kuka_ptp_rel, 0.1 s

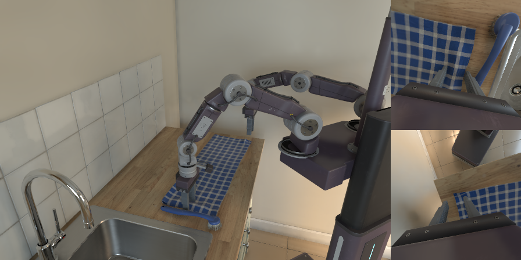R joints -27 72 39 -1 70 -14, 530 46 69, -1 -2 -100, -66 75 -1, 44. L joints 72 55 92 3 34 -33, 199 580 13, 2 -2 -100, -65 76 -3, 51. Torso joints 776. Camera -604 945 744, 81 -40 -43, -45 -89 -1

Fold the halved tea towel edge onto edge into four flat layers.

L: PTP_REL {A1 0.09, A2 0.05, A3 -0.15, A4 0.13, A5 0.17, A6 -0.19}
L: GRIP(41.4)
